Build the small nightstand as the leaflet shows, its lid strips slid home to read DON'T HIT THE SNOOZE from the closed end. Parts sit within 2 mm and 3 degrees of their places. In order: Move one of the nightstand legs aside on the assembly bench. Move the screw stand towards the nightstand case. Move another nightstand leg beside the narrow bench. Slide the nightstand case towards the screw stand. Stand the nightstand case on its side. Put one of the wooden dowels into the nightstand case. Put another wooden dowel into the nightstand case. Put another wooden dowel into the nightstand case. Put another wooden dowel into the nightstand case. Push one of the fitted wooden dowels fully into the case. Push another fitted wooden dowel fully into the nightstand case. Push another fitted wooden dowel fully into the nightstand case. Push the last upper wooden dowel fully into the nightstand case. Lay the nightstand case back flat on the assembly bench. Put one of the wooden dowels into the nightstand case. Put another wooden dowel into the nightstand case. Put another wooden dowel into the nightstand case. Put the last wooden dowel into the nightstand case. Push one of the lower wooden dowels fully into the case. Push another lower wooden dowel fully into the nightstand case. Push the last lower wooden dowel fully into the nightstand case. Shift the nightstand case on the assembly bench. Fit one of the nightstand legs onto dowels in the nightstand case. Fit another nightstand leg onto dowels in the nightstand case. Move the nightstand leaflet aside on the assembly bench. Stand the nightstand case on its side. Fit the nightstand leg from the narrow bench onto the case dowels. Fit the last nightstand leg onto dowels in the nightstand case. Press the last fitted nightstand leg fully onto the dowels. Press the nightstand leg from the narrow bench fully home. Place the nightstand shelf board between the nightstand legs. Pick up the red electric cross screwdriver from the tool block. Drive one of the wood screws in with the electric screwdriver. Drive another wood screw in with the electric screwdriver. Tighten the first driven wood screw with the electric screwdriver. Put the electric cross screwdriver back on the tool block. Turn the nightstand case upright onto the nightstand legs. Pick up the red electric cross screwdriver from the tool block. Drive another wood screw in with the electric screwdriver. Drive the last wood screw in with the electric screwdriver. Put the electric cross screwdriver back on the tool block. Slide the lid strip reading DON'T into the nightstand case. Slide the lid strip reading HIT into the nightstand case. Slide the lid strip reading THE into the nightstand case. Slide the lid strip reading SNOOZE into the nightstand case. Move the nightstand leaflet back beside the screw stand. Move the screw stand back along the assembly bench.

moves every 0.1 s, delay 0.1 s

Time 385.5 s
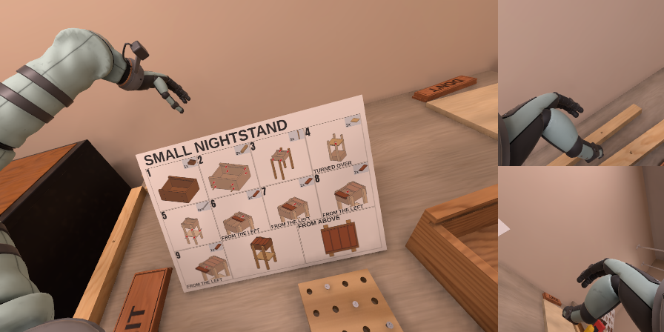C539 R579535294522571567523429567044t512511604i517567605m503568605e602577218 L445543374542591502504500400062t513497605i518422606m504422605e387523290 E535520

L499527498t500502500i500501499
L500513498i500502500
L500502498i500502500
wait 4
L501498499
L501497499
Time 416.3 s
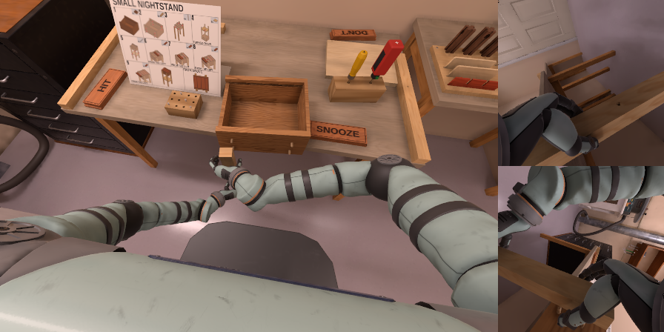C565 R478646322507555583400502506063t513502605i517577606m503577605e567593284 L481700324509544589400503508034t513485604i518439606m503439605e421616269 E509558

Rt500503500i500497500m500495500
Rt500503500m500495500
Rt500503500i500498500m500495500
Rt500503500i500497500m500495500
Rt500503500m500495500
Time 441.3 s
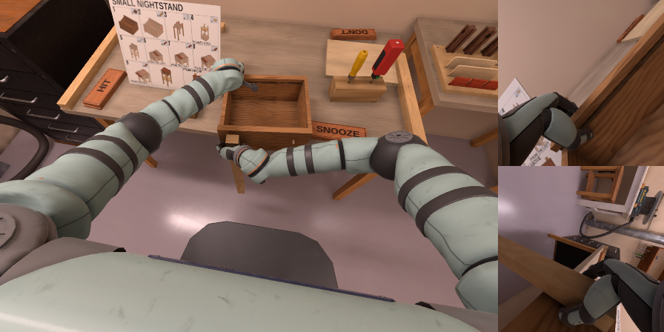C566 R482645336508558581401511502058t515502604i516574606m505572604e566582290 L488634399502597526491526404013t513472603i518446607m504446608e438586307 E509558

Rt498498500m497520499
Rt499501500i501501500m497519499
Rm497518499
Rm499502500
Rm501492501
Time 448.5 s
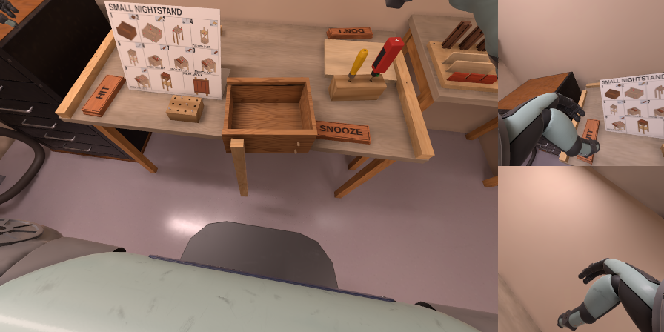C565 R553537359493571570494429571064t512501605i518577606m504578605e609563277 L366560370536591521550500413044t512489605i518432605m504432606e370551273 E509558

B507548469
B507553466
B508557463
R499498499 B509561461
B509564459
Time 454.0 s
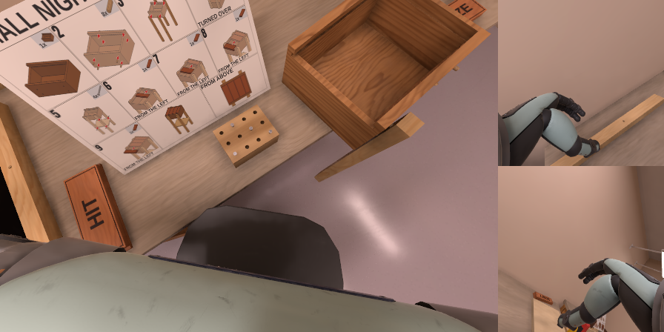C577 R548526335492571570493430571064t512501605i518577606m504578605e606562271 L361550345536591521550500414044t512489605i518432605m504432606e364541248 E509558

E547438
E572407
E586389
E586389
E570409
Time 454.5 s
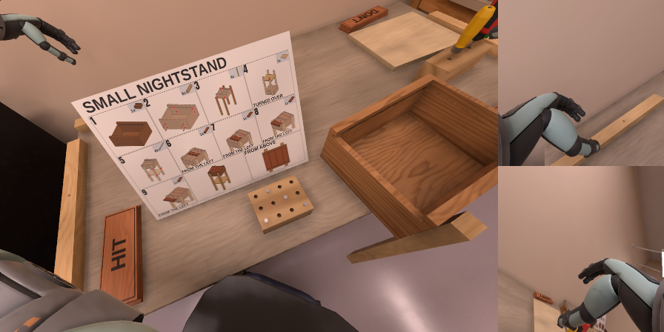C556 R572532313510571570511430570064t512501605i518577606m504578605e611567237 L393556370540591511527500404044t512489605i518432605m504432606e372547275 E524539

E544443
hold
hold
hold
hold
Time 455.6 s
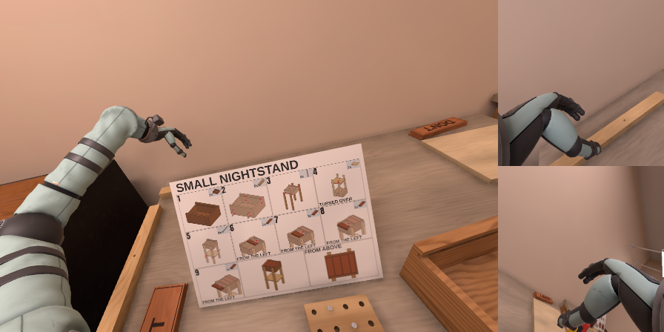C535 R589539290527571565528430566064t512501605i518577606m504578605e609575205 L433575393541591501503500400057t512495605i518425606m503425606e387556303 E538520

L513546519e514519514
L512546519500499499500e518526515
L513546519500499500500
L513544518501499500500
L512538515501499500500
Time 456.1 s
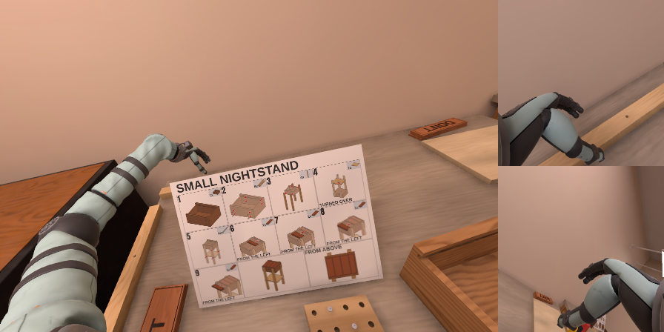C535 R589540290527571565528430566064t512501605i518577606m504578605e609575205 L440601404542591501504499400064t512499605i518423605m503423606e397569310 E538520

L510529511
L505515505
hold
hold
hold
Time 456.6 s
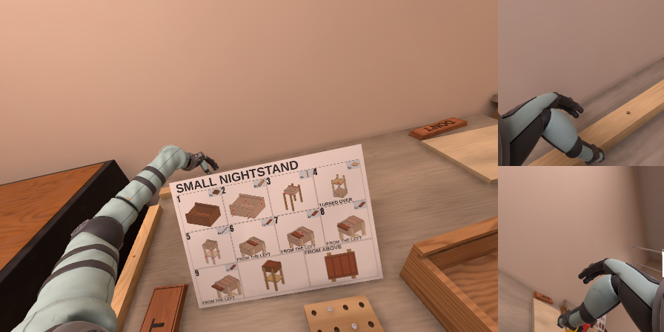C535 R589540289527571565528430566064t512501605i518577606m504578605e609575205 L442609407542591502505500400064t512499605i518423605m503423606e401574312 E538520

L500498499
hold
L500498499
L500498499
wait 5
L505509499
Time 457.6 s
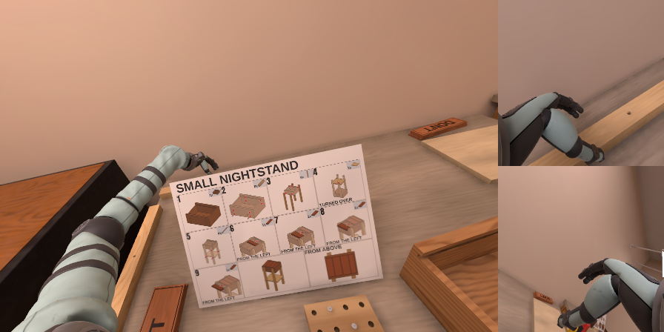C535 R589540290527571565528430566064t512501605i518577606m504578605e609575205 L442609408542591502505500400064t512499605i518423605m503423606e402574313 E538520

L511520499
L511522499
L509518498
L507513498
L506509498
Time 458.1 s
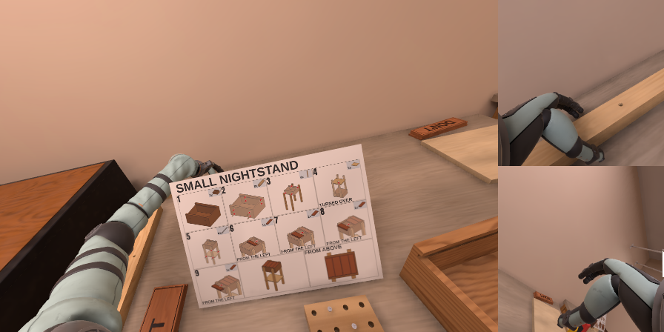C535 R589540290527571565528430566064t512501605i518577606m504578605e609575205 L447619408542591502505500400064t512499605i518423605m503423606e405579313 E538520

hold
L501499499
L500498499
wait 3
Lt500496500i500505500m500504500
hold
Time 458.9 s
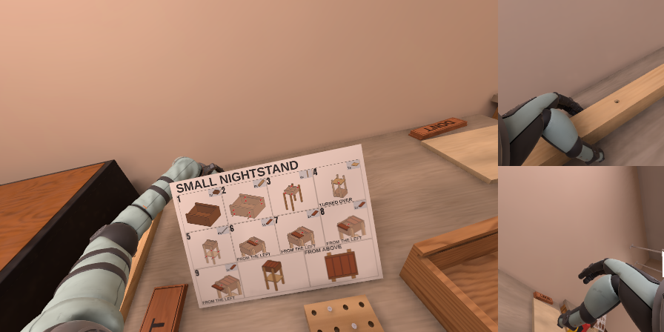C535 R589540290527571565528430566064t512501605i518577606m504578605e609575205 L448622408542591502505500400062t512499605i518424605m503423606e406581313 E538520

Lt500496500i500505500m500505500
Lt500496500i500505500m500505500
Lt500496500i500505500m500505500
Lt500496500i500505500m500505500
Lt500496500i500505500m500506500
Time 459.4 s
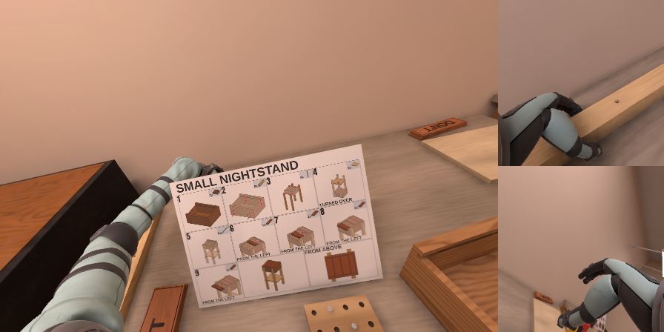C535 R589540290527571565528430566064t512501605i518577606m504578605e609575205 L448622408542591502505500400049t512493605i518432605m504431606e406581313 E538520

Lt500496500i500505500m500506500
Lt500496500i500505500m500506500
Lt500496500i500501500m500501500
Lt500496500i500499500
Lt500499500i500502500m500502499
Lt501487498i500510498m500507498
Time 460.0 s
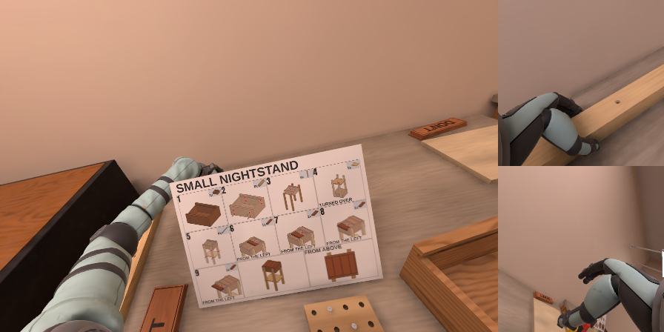C535 R589540290527571565528430566064t512501605i518577606m504578605e609575205 L448622408542591502505500400036t513486605i518438605m504438605e406581313 E538520

Lt502475494i499518496m500511497
Lt503467489i499522493m500512496
Lt503467489
Lt503466488i500522493m500513496
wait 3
L500486498
L500474498
L500470498
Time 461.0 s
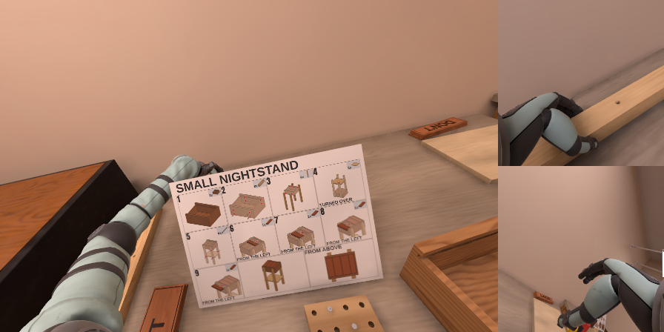C535 R589540289527571565528430566064t512501605i518577606m504578605e609575205 L448618407542591502505500400034t512485604i518439605m503438605e405580313 E538520

L500472498
L500481498
hold
hold
hold
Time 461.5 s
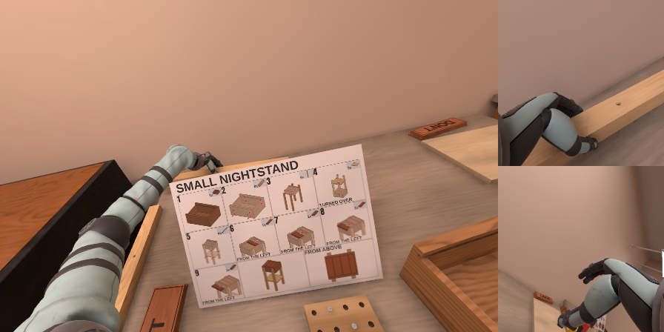C535 R589540289527571565528430566064t512501605i518577606m504578605e609575205 L448610407541591502505500400034t512485604i518439605m503438605e404575313 E538520

hold
hold
hold
hold
hold
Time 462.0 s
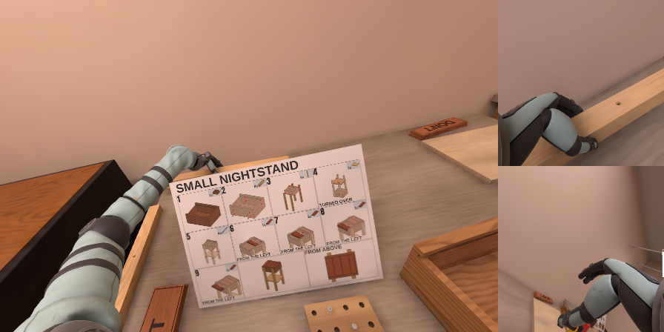C535 R589540289527571565528430566064t512501605i518577606m504578605e609575205 L448610407542591502505500400034t512485604i518439605m503438605e404575313 E538520

hold
hold
hold
L500480499
L500462499
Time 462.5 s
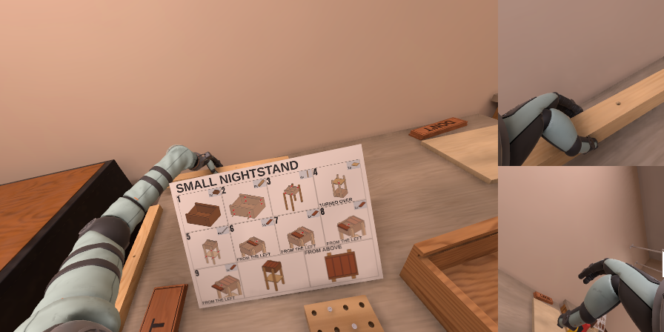C535 R589540289527571565528430566064t512501605i518577606m504578605e609575205 L448608407542591502505500400034t512485604i518439605m503438605e403574314 E538520

L500450498
L501445497
L500443498t505467488m501514496
L500443498
L500443498
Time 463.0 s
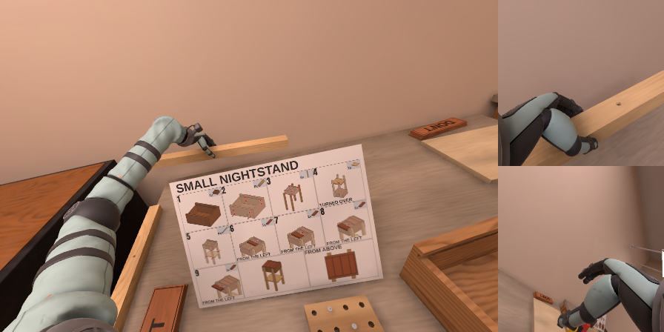C535 R589540289527571565528430566064t512501605i518577606m504578605e609575205 L448583408541591502505500400034t512485604i518439605m503438606e403563316 E538520

L500443498
L500444498
L501446497
L500454498
L500464498
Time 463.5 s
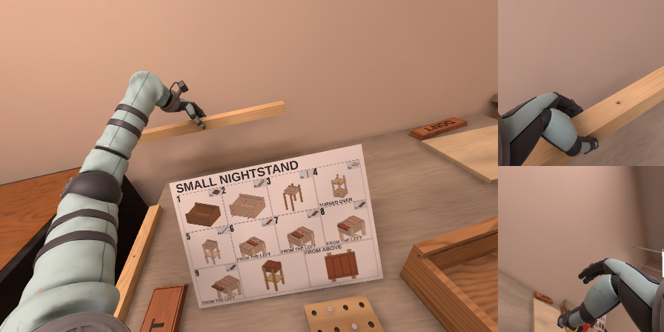C535 R589540289527571565528430566064t512501605i518577606m504578605e609575205 L448554408542591502505500400034t513485604i518439605m503439606e410550320 E538520

L500479498
R500498498
L500497498
hold
hold
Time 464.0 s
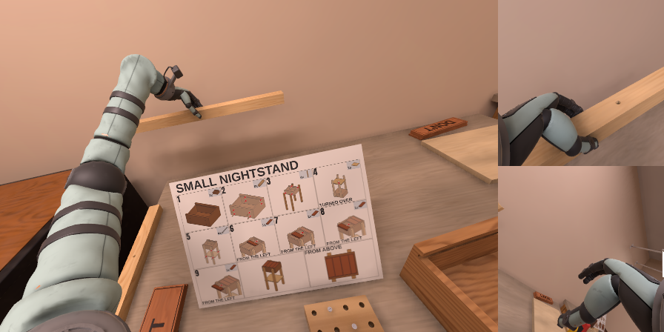C535 R589540289527571565528430566064t512501605i518577606m504578605e609575205 L448548408542591502505500400034t513485604i518439605m503439606e414546322 E538520

hold
L501497497
hold
L500497497
hold
hold
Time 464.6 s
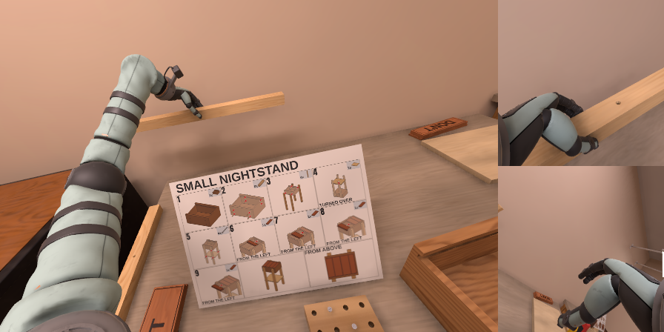C535 R589540289527571565528430566064t512501605i518577606m504578605e609575205 L448548407542591502505500400034t513485604i518439605m503439606e413546322 E538520

R500495497501500500500 L499493497
R499486496e498489497 L499485496e504491500
R498476496501500499500e495478493 L499475495501500499500e505481498
R498470495e492474492 L498469495e507474498
R499472496e492476494 L498470495e511473499
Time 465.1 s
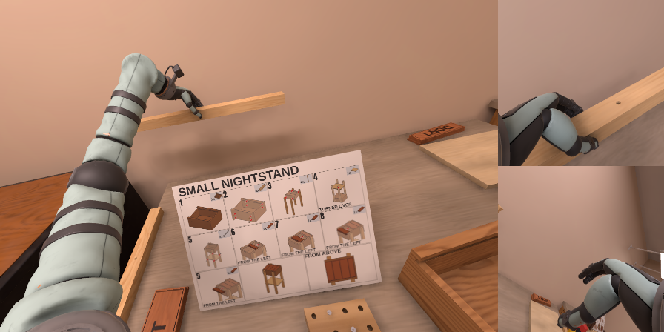C533 R591539291528570566527429564064t512501605i518577606m504578605e609573205 L451547410543590503504501400034t513485604i518439605m503439606e417545324 E538520

R501478499e492480494 L501477498e512476499
R502482501e491482495 L503481500e512477499
R502485501500500501500e491485494 L503484501e511479499
R502492500e491492494 L502490500500500501500e509484499
R501499499e493500498 L501497498e506495500
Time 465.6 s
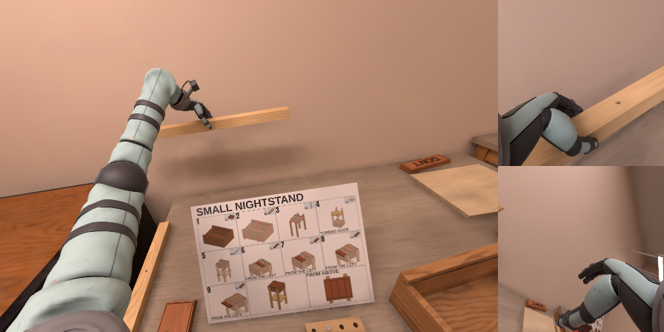C530 R597543298528570565528429564064t512501605i518577606m504578605e611579208 L458551418543590502503500400034t513485604i518439605m503439606e427549331 E538520

R501501499499500500500e497502501
R501499499
L500496498
hold
B500499500
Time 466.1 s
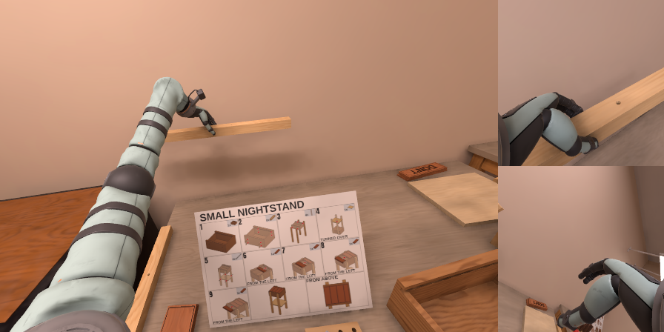C530 R599547300528571565528430565064t512501605i518577606m504578605e610582209 L460555420542591501503500400034t513485604i518439605m503439606e429551332 E538520

B500494500
B500486500
B501477501
B501469501
B501462500
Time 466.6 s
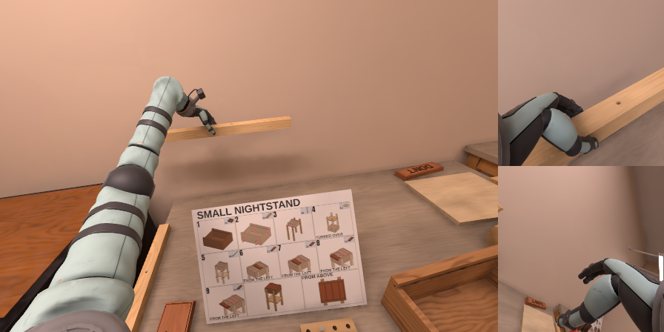C530 R600547299528571564528430565064t512501605i518577606m504578605e612582208 L460555419542591501503500400034t513485604i518439605m503439606e430551331 E538520

B501456500
B502450501
B502445501
B501440501
B501436501
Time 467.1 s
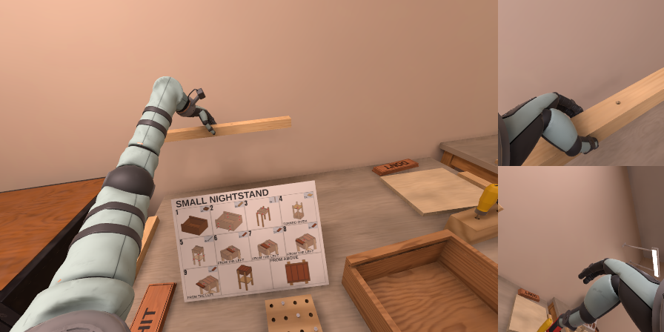C530 R599547299528571565528430565064t512501605i518577606m504578605e611582208 L460555420542591502503500400034t513485604i518439605m503439606e429551332 E538520

B502433501
B503431501
B502430501
B502430501
B502431501
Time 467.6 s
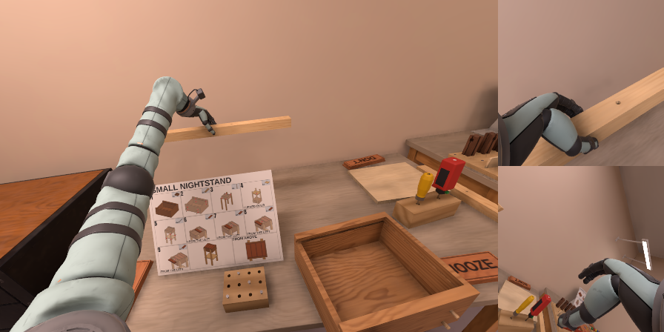C530 R599547299528571565529430565064t512501605i518577606m504578605e610582209 L460555420542591502503500400034t513485604i518439605m503439606e429551332 E538520

R499498498 B502433501
B502435501
B502438501
B502443501
B501448501
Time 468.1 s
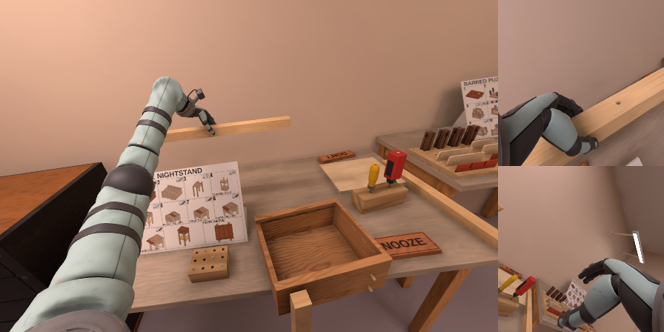C530 R599547300528571565529430565064t512501605i518577606m504578605e610582209 L460555420542591502503500400034t513485604i518439605m503439606e428551332 E538520

B501454501
B501460501
B501467501
B501475500
B501483500
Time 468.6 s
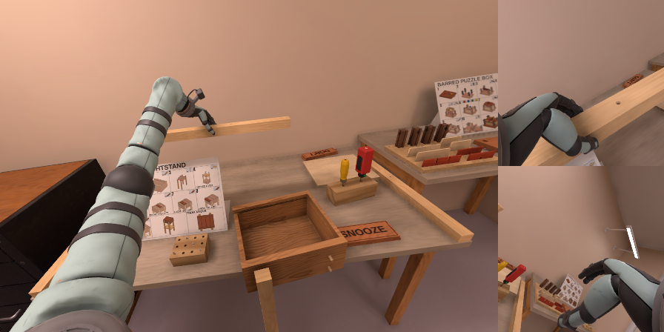C530 R599547300528571565529430565064t512501605i518577606m504578605e610582209 L459554420542591502503501400034t513485604i518439605m503439606e429551332 E538520

Li498523493m501514495 B500490500
hold
hold
hold
hold
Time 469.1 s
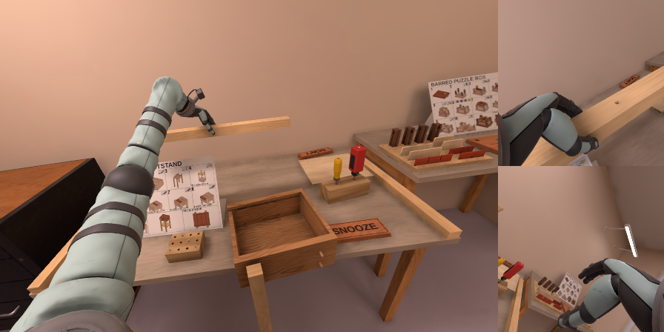C530 R599547300528571565528430565064t512501605i518577606m504578605e610582209 L460555420542591502503500400034t513485604i516439605m504439606e429551332 E538520

hold
hold
hold
hold
hold
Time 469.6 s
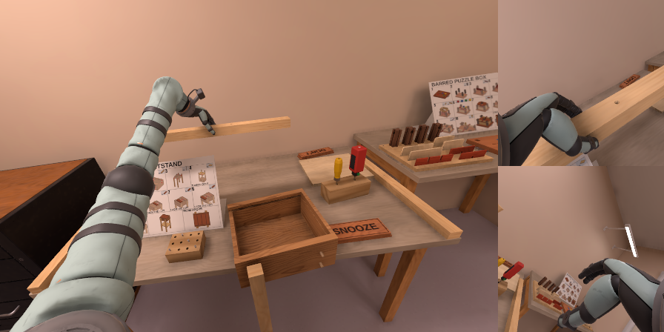C530 R599547300528571565528430565064t512501605i518577606m504578605e610582209 L460555420542591502503500400034t513485604i516439605m504439606e429551332 E538520

hold
E493505
E471523
E439548
E412570
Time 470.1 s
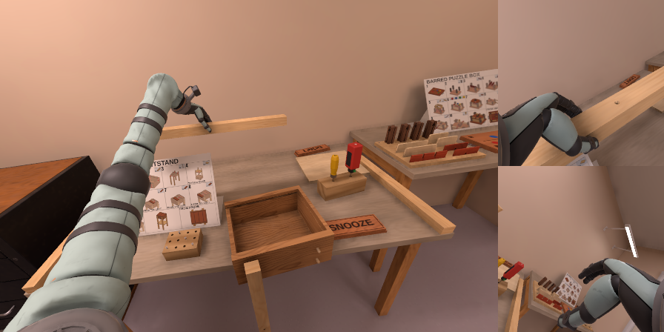C532 R597546303526571566526430566064t512501605i518577606m504578605e611581213 L453554418542591503507500400034t513485604i516439605m504439606e425551330 E536522

Lt502467489i501522493 E400579
E410572
E439549
hold
hold
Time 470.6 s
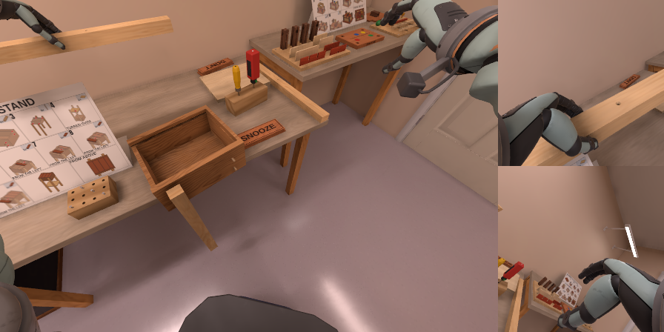C556 R551537343493571570493430571064t512501605i518577606m504578605e605572270 L371545381536591522551500414034t512485604i518439605m504439606e387542289 E509543

hold
hold
hold
hold
L509488509501505501500
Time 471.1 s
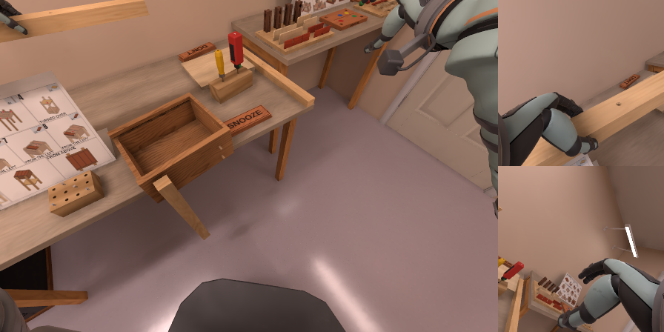C557 R549537345491571570492430571064t512501605i518577606m504578605e604572272 L368545378535591522553500415034t512485604i518439605m504439606e385542287 E508544

L518480518501511502500
L535477514502514504500
L548479504504515506500
L551485493505514507500
L551492485505513508500t505467489
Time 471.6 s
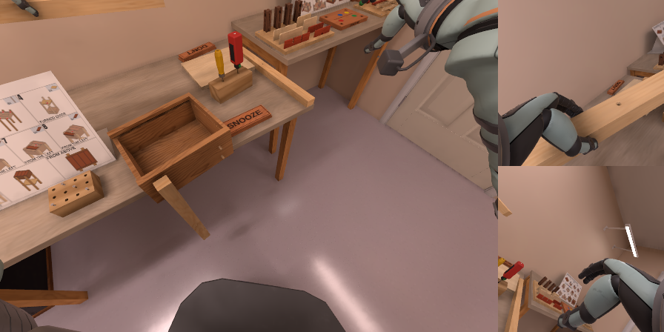C557 R549537345491571570492430571064t512501605i518577606m504578605e604572272 L380538384534592519536506407034t512485604i518439605m504439606e393536293 E508544

L551498481505511508500
L552502479504510508500
L552506477504510508500
L550509476504509509500
L548512475504509509500
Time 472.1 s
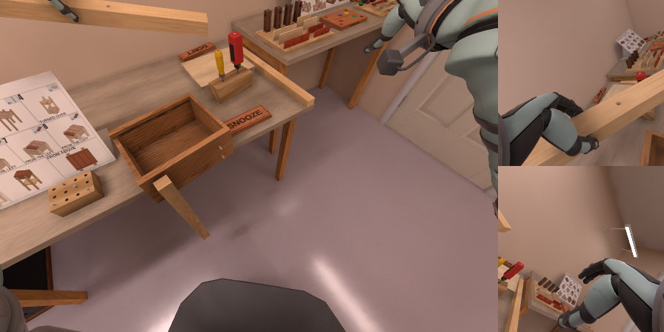C557 R549537345491571570492430571064t512501605i518577606m504578605e604572273 L408539376522595521515518403034t513485605i518439605m504439606e386549288 E508544

L546515474504509509500
L546518474504508510500
L545520475504508510500
L543523475504508510500
L542526475504507510500
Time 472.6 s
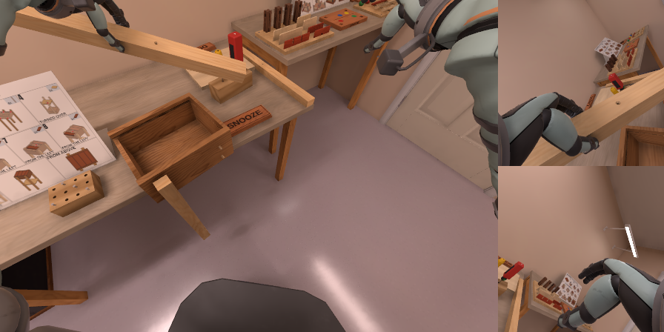C557 R548537345491571570492430571064t512501605i518577606m504578605e604572273 L434550362506596528494528404034t513486605i518439605m504439606e383556285 E508544

L540529476504507511500e509518506
L538530476504507511500
L536532477504507511500
L534535478504507511500
L532537479503507512500
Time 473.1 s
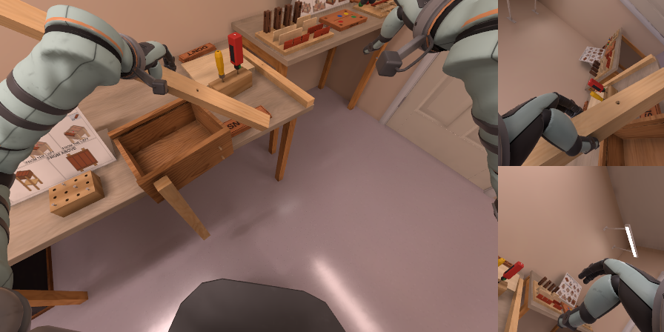C557 R549537345491571570492430571064t512501605i518577606m504578605e604572273 L452567351491593536477533408034t514486605i518439605m504439606e388564288 E508544

L530538480503506512500
L529540481504506512500
L527542482503506512500
L524544483503506511500
L522544485503506511500
